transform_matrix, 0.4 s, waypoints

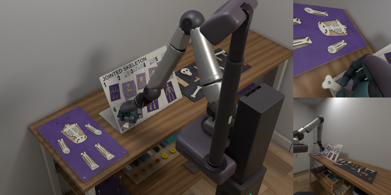R 444 176 90, -1 1 -100, 85 53 -1, 2, tips 18 34 107, 19 56 108, 6 46 62, -10 43 56, -22 42 51. Base. Camera -570 926 1364, 57 -49 -66, -65 -76 0
matrix: -0.528 0.849 -0.010 0.444 0.849 0.528 0.005 0.176 0.010 -0.006 -1.000 0.090; gripper: 0.002; thumb: 0.018 0.034 0.107; index: 0.019 0.056 0.108; middle: 0.006 0.046 0.062; ring: -0.010 0.043 0.056; little: -0.022 0.042 0.051
base: 0.000 0.000 0.000

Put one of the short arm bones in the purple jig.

matrix: -0.646 0.763 -0.008 0.502 0.763 0.646 0.003 0.338 0.008 -0.004 -1.000 0.089; gripper: 0.000; thumb: 0.018 0.038 0.104; index: 0.020 0.051 0.105; little: -0.021 0.041 0.051
